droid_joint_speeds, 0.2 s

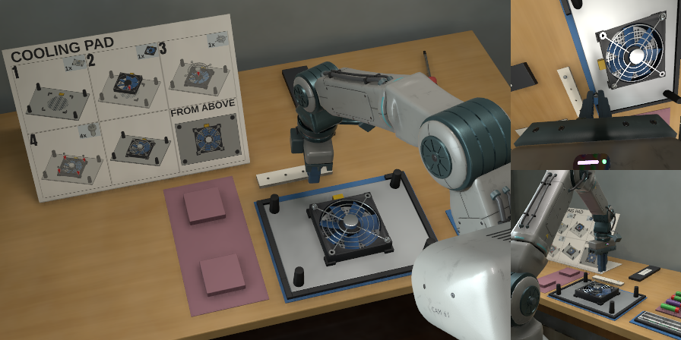R joints -30 40 4 83 -3 56 -62, 556 316 80, 1 0 -100, -99 -13 -1, 8. Torso joints 453. Base. Camera -353 355 1181, 64 5 -77, 7 -100 -1

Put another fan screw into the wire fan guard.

[0.21, -0.24, 0.37, 0.48, -0.27, -0.20, -1.64, 1.00, -0.001, 0.000, 0.000, 0.00]
